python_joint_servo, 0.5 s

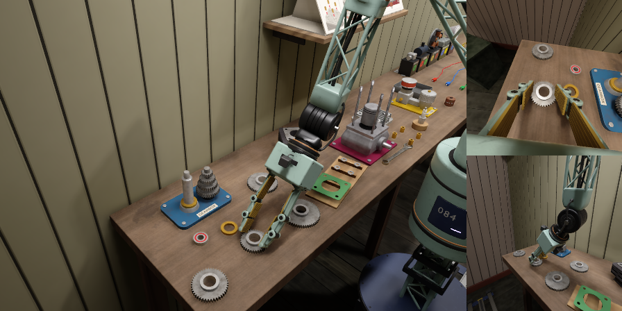R joints 33 38 129 137 31 13, 740 -318 962, 65 -1 -76, -1 -100 0, 61. Torso joints 156. Base. Camera 1248 126 1680, -56 -60 -57, -73 68 1
arm.servo_j([0.575, 0.666, 2.258, 2.389, 0.539, 0.227])
arm.gripper.move(0.061)
torso.move(0.156)
base.move(0.000, 0.000, 0.000)

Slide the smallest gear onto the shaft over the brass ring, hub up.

arm.servo_j([0.573, 0.661, 2.259, 2.393, 0.536, 0.231])
arm.gripper.move(0.036)
